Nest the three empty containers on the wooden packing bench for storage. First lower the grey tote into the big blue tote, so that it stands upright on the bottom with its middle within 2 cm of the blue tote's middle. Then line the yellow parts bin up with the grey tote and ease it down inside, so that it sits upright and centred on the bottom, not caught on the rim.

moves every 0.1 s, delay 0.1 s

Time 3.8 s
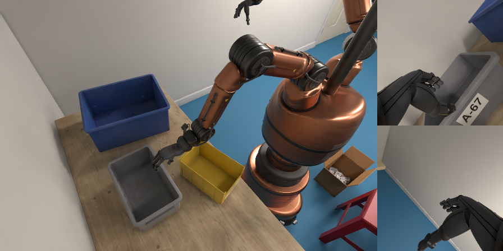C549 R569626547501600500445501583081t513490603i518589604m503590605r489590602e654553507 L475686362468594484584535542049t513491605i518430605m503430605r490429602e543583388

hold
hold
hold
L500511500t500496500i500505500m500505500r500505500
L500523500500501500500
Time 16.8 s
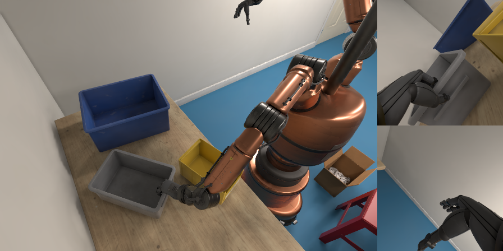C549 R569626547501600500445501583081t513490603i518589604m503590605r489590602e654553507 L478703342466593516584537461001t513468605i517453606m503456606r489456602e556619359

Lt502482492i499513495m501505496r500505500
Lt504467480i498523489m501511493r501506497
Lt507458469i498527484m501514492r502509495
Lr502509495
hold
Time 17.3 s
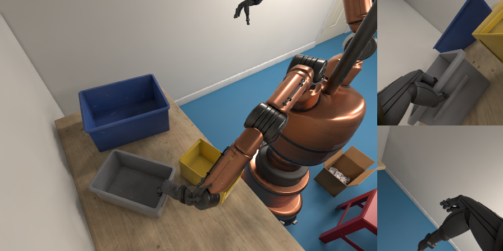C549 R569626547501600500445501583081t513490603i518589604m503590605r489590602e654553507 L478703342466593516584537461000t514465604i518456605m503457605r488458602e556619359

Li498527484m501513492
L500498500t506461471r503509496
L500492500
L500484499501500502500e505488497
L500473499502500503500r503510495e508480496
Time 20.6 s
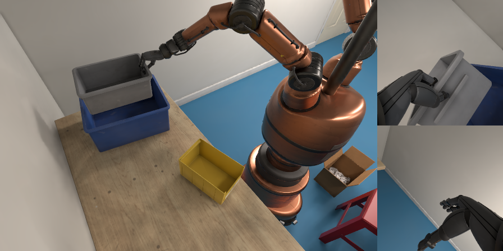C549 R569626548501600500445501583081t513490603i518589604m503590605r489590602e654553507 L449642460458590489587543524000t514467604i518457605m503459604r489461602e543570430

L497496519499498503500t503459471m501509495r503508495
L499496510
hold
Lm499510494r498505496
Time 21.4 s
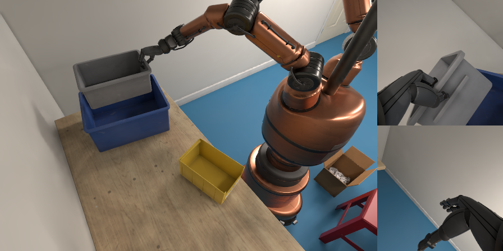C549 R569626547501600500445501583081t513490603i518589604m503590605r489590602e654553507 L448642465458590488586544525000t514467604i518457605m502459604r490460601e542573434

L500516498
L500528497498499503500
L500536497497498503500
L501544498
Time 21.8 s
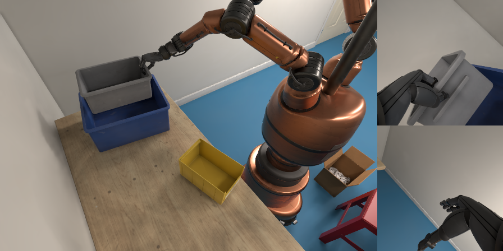C549 R569626547501600500445501583081t513490603i518589604m503590605r489590602e654553507 L448654464458590485586544526000t514467604i518457605m502459605r490459601e539579436

L501550499
L500552500e486537508
L501551500
L501547500
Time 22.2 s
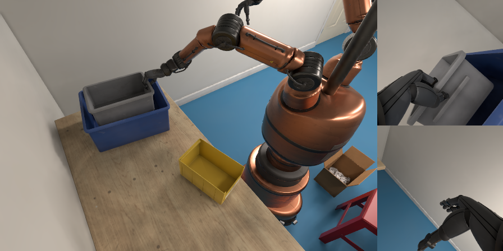C549 R569626547501600500445501583081t513490603i518589604m503590605r489590602e654553507 L448677463459590484586544527000t513467604i518457605m502459605r490459602e533595440

L501541500499500502500
L500529500501500499500
L500519499503500495500
L500513499504500494500
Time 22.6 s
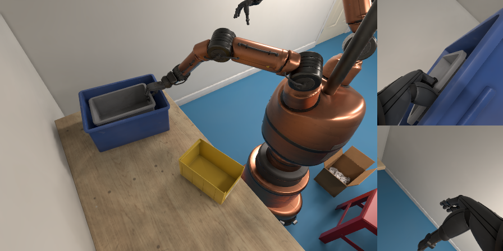C549 R569626548501600500445501583081t513490603i518589604m503590605r489590602e654553507 L448692464464592487588539528000t513467604i518457605m502459605r490459602e530605441

L500510499503500494500
L499508499503500494500
L499508499503500494500
L500507499503500494500m503511492r501508495
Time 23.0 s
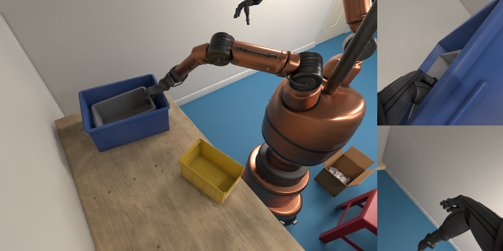C549 R569626548501600500445501583081t513490603i518589604m503590605r489590602e654553507 L448697463474596493592527530000t513466603i518456605m502458605r490459602e530608439

L500506499503500493500
L499506499504500493500
L499505499504500494500
L500505499503500494500t503461472r502507496
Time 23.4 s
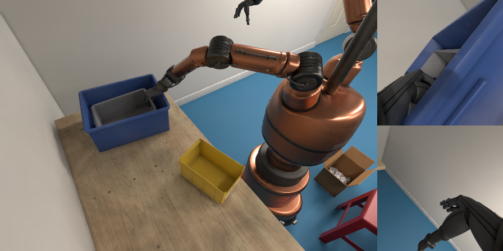C549 R569626547501600500445501583081t513490603i518589604m503590605r489590602e654553507 L448700463483599498594516531000t513466603i518456605m502458604r489459601e529610437

L500505499503500493500
L500506500503500494500
L500507500503500495500
L501505499
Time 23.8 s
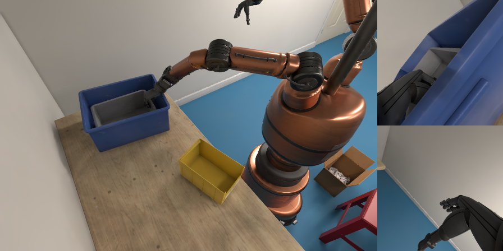C549 R569626547500600500445501583081t513490603i518589604m503590605r489590602e654553507 L447702464490599502595509531000t513466603i518456605m502457604r490459601e528612436

hold
Lt507460471i498527483r500504498
hold
L500504499502500496500t504468480i498521488m502509495r500503499
L500503499t500488495i500508497m501503498r501501500
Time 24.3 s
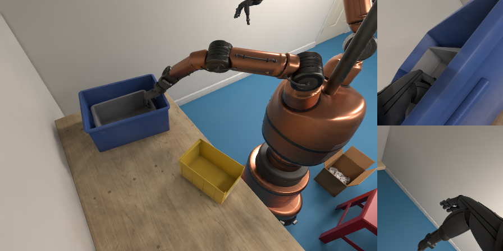C549 R569626547500600500445501583081t513490603i518589604m503590605r489590602e654553507 L448702463492600502595507531000t515465603i517455605m502457604r489459601e528613435

L500501499502499497500t499501500i500499500m500499500r501499500
L501500500t499503500i500497500m500497500r500497500
L501498500t499504500i500495500m499495500r500495500
L501495500500500500500t498517500i500482499m499483500r500482501
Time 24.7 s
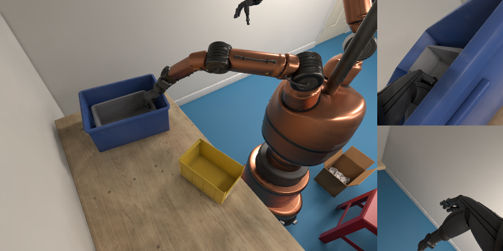C549 R569626547501600500445501583081t513490603i518589604m503590605r489590602e654553507 L448703463494600504595504532004t514470603i518452606m502454604r490456601e528613435

L502491500500500502500t498521500i500483499r499484501
L503487501499500504500t499512501i500488500m501487501r500489500
L504482501498500506500i500496500r500493500
L503474501498499508500t500498501m502497501
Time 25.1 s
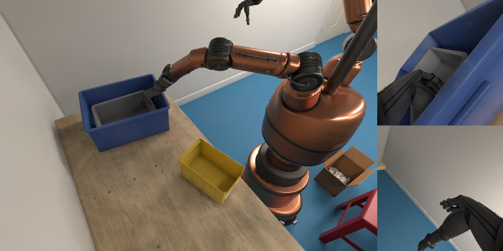C549 R569626547501600500445501583081t513490603i518589604m503590605r489590602e654553507 L448697464488599502594510531037t513487604i518436605m502437605r489439602e529607435

L502467500498499508500
L501460501498500507500t500499500
L501455500498500505500r500499500
L501451500499500503500
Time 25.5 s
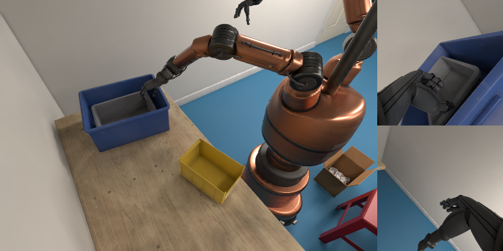C549 R569626547501600500445501583081t513490603i518589604m503590605r489590602e654553507 L449681464478598499593521531036t513485605i518436605m503436605r489436602e532594435

L501450500499499502500
L501453500
L501459500
L500476499
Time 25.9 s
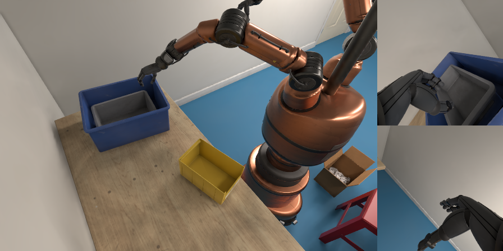C549 R569626547501600500445501583081t513490603i518589604m503590605r489590602e654553507 L449661464476597498592523532036t513485605i518436605m503436605r489436602e537582432

hold
L500500500
hold
L500499500
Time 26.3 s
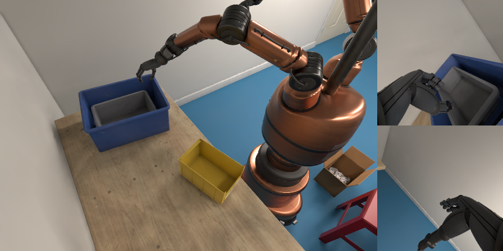C549 R569626547501600500445501583081t513490603i518589604m503590605r489590602e654553507 L449659464477597498592523532036t513485605i518436605m503436605r489436602e537581432

hold
L502500497500499500500
L506501491500496501500
L511501484500491501500
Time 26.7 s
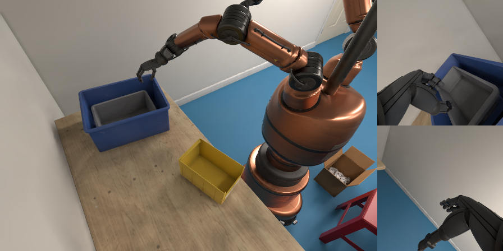C549 R569626547501600500445501583081t513490603i518589604m503590605r489590602e654553507 L450659462476597497591523534036t513485605i518436605m503436605r489436602e537580432

L515502478499487501500
L517503474499485501500
L518503473499483501500e502495494
L518503472499482500500
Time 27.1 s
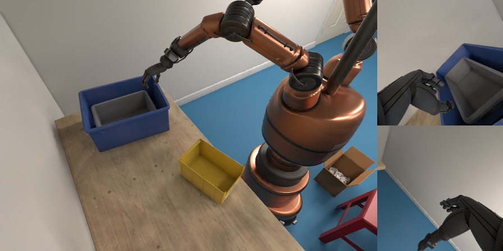C549 R569626547501600500445501583081t513490603i518589604m503590605r489590602e654553507 L458660450476597490579526556036t513485605i518436605m503436605r489436602e539577430

L518503472499482500500
L517503474498482501500
L517503476498482501500
L517503476499482500500
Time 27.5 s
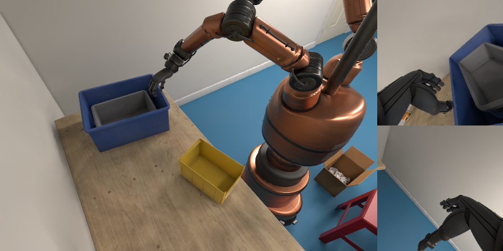C549 R569626547501600500445501583081t513490603i518589604m503590605r489590602e654553507 L465662440479596482564527572036t513485605i518436605m503436605r489436602e539576429

L516502475499481500500
L515503475498481500500
L515503476498482500500
L515503477499482500500
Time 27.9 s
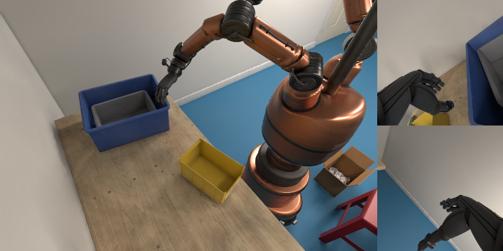C549 R569626547501600500445501583081t513490603i518589604m503590605r489590602e654553507 L472663429484596475541529586036t513485605i518436605m503436605r489436602e539577429

L515502477499482500500
L515502476498482500500
L515503475498482500500
L515503476499482500500
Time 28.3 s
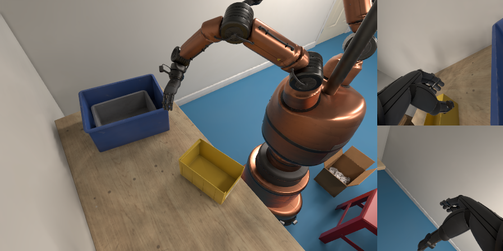C549 R569626547501600500445501583081t513490603i518589604m503590605r489590602e654553507 L479664419492595469516532593036t513485605i518436605m503436605r489436602e538578427

L515503476499482499500
L516504475498482499500
L515505475498482499500
L515505475499482499500
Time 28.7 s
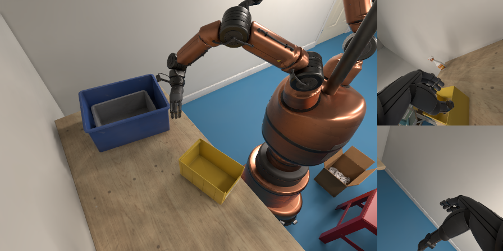C549 R569626547500600500445501583081t513490603i518589604m503590605r489590602e654553507 L486666409502594466491534594036t513485605i518436605m503436605r489436602e537580425

L515506475499482499500
L516508475499482499500
L516510474499482499500
L516513473499482499500
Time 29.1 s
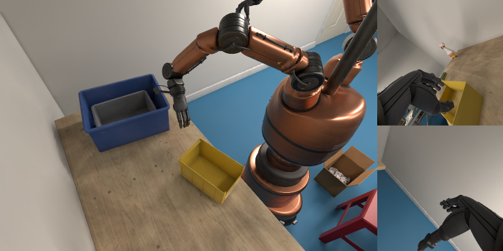C549 R569626547500600500445501583081t513490603i518589604m503590605r489590602e654553507 L494669398512594467467535587036t513485605i518436605m503436605r489436602e535584420

L516517474499482499500
L514520477499483499500
L511522482499485499500
L507523488499490499500
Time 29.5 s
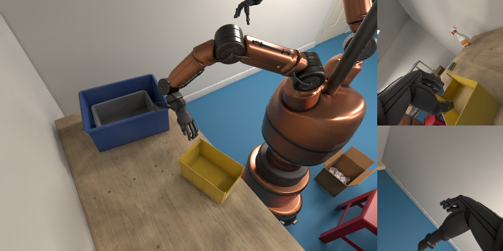C549 R569626547500600500445501583081t513490603i518589604m503590605r489590602e654553507 L500678388522593470446537576036t513485605i518436605m503436605r489436602e532592415

L504521493500495500500
L502514497
hold
L500500500
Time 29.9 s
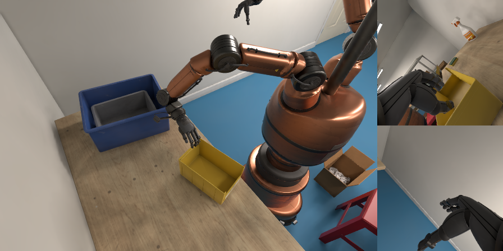C549 R569626547501600500445501583081t513490603i518589604m503590605r489590602e654553507 L501684386523593471443537573036t513485605i518436605m503436605r489436602e530597414

hold
hold
L500509501t500495500i500504500m500505500r500505500
L501519501
L501525501t500495500i500504500m500505500r500505500
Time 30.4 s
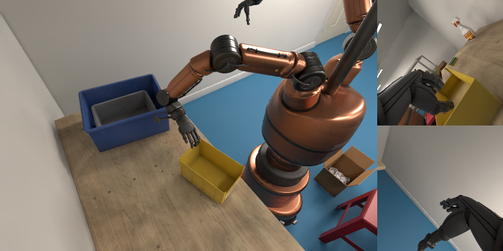C549 R569626547500600500445501583081t513490603i518589604m503590605r489590602e654553507 L501687387523593471443537573032t513483605i518438605m503439605r489438602e529600415

L500525501t500495500i500504500m500505500r500505500
L500521500t500495500i500504500m500505500r500505500
L500515500t500495500i500504500m500505500r500505500
L501508500t500495500i500504500m500505500r500505500
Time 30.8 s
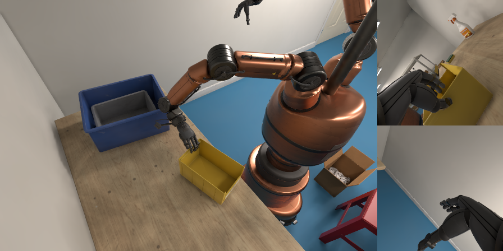C549 R569626547501600500445501583081t513490603i518589604m503590605r489590602e654553507 L501697387523593471443537573020t513477605i518443605m503445605r489445602e528608415

Lt500495500i500504500m500505500r500505500
Lt500495500i500504500m500505500r500506500
Lt500495500i500504500m500506500r500506500
Lt500500499i500504500m500506500r500506500
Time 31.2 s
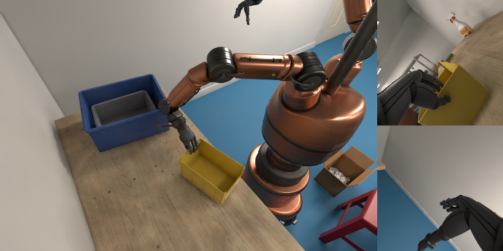C549 R569626547501600500445501583081t513490603i518589604m503590605r489590602e654553507 L501698387523593471443537573010t513472605i518448605m503451606r489451602e528608415

Lt500501499i500505500m500506499r500506500
Li500505500
Li500505500m500502500
Li500505500
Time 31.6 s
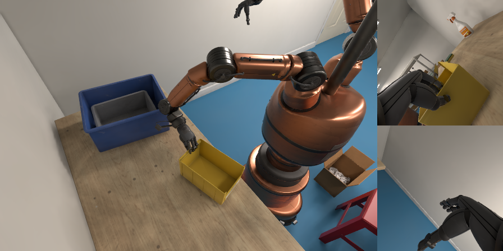C549 R569626547501600500445501583081t513490603i518589604m503590605r489590602e654553507 L501698387523593471443537573004t513472604i518453605m503458605r489458603e528608415

Lt500496499i500502499m500501500
Lt502481493i499510495m501505497r500503500
Lt504467483i498518490m501510494
Lt505465478i498521487m501511493
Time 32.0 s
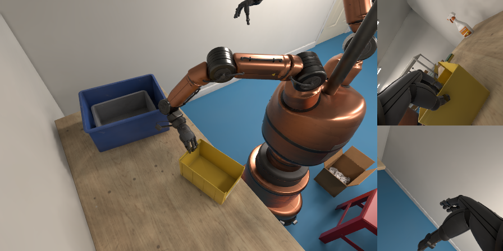C549 R569626547501600500445501583081t513490603i518589604m503590605r489590602e654553507 L502698387523593471443537573000t513468603i518456605m504459605r489459603e528608415

Lt505466479i498522487m500512493r500502499
L500498500t505466478i498524486m500513492r502508496
L500492500499500500500
L500485500498500499500t505465477i498525485m501514492
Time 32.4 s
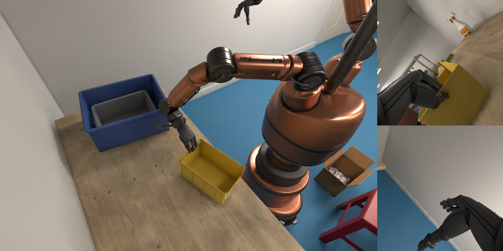C549 R569626547501600500445501583081t513490603i518589604m503590605r489590602e654553507 L501697387523593470443537573000t514466603i517456605m504459605r489461602e528607415

L500476501498500498500t505463474i498526484m501514491
L500466501498500498500
L499458502497503498500i498526483
L498453504496506497500
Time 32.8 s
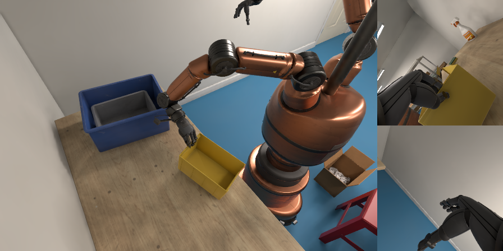C549 R569626547501600500445501583081t513490603i518589604m503590605r489590602e654553507 L501684387524591467445541573000t515466603i517456605m503460605r490462602e530598416

L497452507497511498500
L496454509498516499500
L494457511498518499500
L492461513499518499500
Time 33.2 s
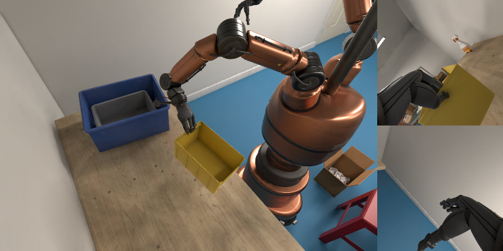C549 R569626547501600500445501583081t513490603i518589604m503590605r489590602e654553507 L498664391517590460463543582000t515466603i517456605m503460605r490462602e536582418

L490465516499518499500
L489468517499518499500
L488471519499518499500
L487473521499518499500t503464474i498527483
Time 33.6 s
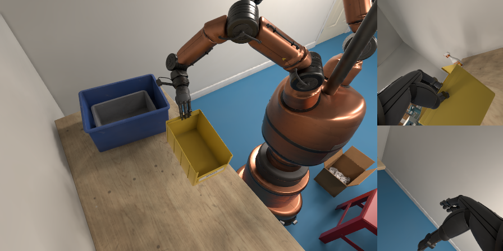C549 R569626547501600500445501583081t513490603i518589604m503590605r489590602e654553507 L493651398506590457486543589000t515466603i517456605m503460605r490462602e543571420

L485476522499519500500
L484479523499519500500
L483483524499518500500
L483485525499518500500
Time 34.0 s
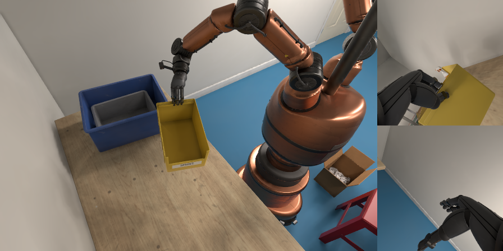C549 R569626547501600500445501583081t513490603i518589604m503590605r489590602e654553507 L485642408494590458512543590000t515466603i517456605m503460605r490462602e547566422

L482487525498518500500
L482489526498518500500
L482492527499518500500
L482493526499518500500t502464475
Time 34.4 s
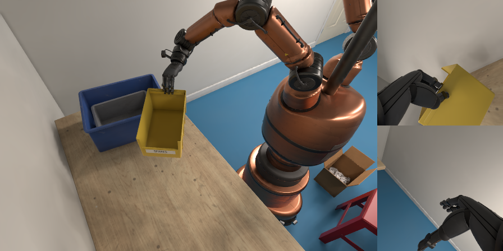C549 R569626547501600500445501583081t513490603i518589604m503590605r489590602e654553507 L476638419483590460535543583000t515466603i517456605m503460605r490462602e548564424

L481494526499519500500
L481496526499519501500e498502500
L481497527499518501500
L480498527499518500500
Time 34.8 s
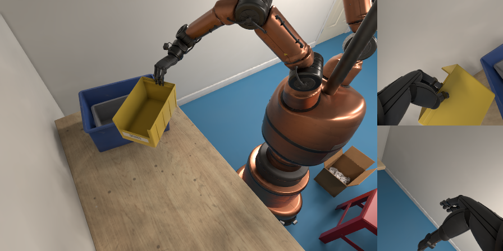C549 R569626547501600500445501583081t513490603i518589604m503590605r489590602e654553507 L467637430473590466557543570000t515466603i517456605m503460605r490462602e548565425

L480498529499519500500
L480499529499519501500
L479499529499518501500
L478498529500518501500
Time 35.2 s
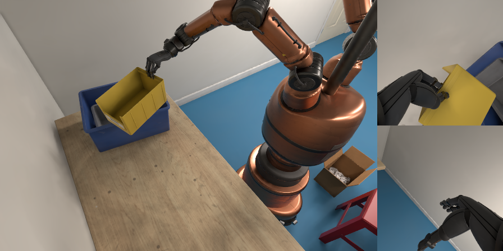C549 R569626547501600500445501583081t513490603i518589604m503590605r489590602e654553507 L457637443465590475574543552000t515466603i517456605m503460605r490462602e546567427

L478498530500518501500
L478498529499517501500
L480498527499514501500t501464475m502514490
L483498523499512501500
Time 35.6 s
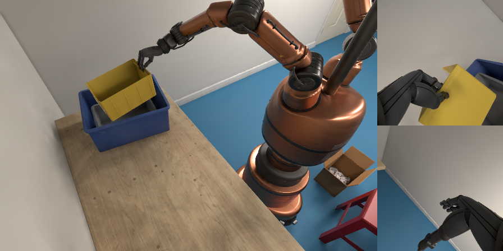C549 R569626547501600500445501583081t513490603i518589604m503590605r489590602e654553507 L447637456460590484584543532000t514466603i517456605m503460605r490462602e543571429

L488498518500509501500
L491497512500506502500
L496498506500504502500
hold
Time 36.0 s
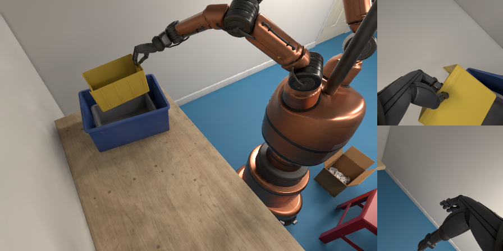C549 R569626547501600500445501583081t513490603i518589604m503590605r489590602e654553507 L442637462458590489587543523000t514466603i517456605m503460605r490462602e541573430

L501498499499500501500
hold
hold
L502504501498500504500t501465476r502507496
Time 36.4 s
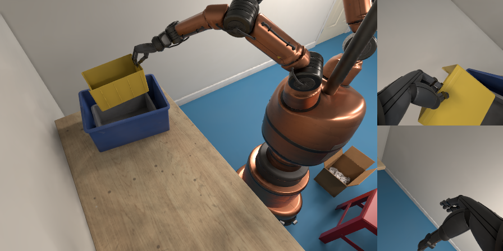C549 R569626547501600500445501583081t513490603i518589604m503590605r489590602e654553507 L443637461458590489587543523000t514466603i517456605m503460605r490462602e541573430

L503511501497501507500
L504515501497502508500
L504518502496502508500
L505520502496502509500
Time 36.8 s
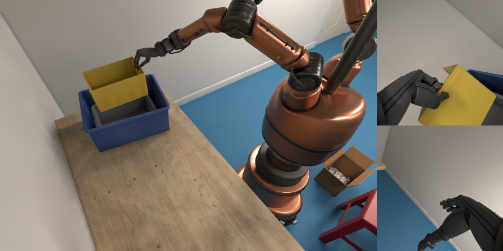C549 R569626547501600500445501583081t513490603i518589604m503590605r489590602e654553507 L443644462450585486583552519000t514466603i517456605m503460605r491462602e540576432

L505521502496502509500
L504523502497501507500t500464476r500506496
L502524501498501505500
L502525500498500504500e491519503
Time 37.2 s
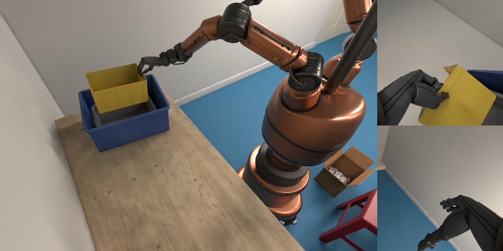C549 R569626547501600500445501583081t513490603i518589604m503590605r489590602e654553507 L445654463442580484579560515000t514467603i517456605m503460605r489462602e537582435

L502525500498500504500
L502524500498500504500
L502524500
L501524500499500502500
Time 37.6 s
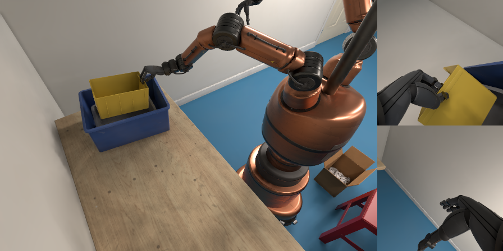C549 R569626547501600500445501583081t513490603i518589604m503590605r489590602e654553507 L445665463440578482577563514000t514467603i517456605m503460605r488462602e533591437

L501525500
L500524499500500500500
L498523499501500498500
L496523498502500496500
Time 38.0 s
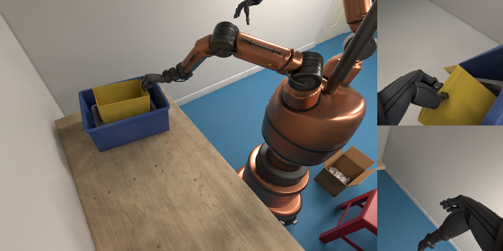C549 R569626547501600500445501583081t513490603i518589604m503590605r489590602e654553507 L444677462441579483578561515000t514467603i517456605m503460605r488462602e531599439

L496523497503500495500
L496522497503500494500
L496520498503500494500t499464476m502515489r503507496
L498515499503500494500
